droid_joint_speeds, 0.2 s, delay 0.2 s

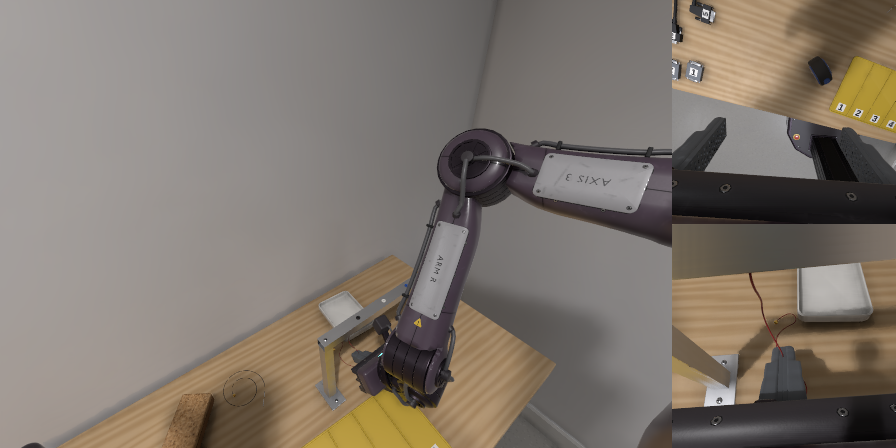R joints 90 4 -144 101 -54 -57 -157, 497 -114 58, 75 -13 -64, -17 -99 0, 0. L joints -23 129 27 116 -72 31 138, 424 321 344, 0 0 -100, 0 -100 0, 110. Torso joints 811. Base. Camera 245 194 671, 59 -60 -55, -73 -68 -4

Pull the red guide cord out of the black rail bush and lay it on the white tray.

[-0.03, 0.11, -0.03, 0.05, -0.07, -0.05, 0.11, 1.00, 0.00, 0.00, 0.00, 0.00, 0.00, 0.00, 0.01, 0.00, 0.000, 0.000, 0.000, 0.00]
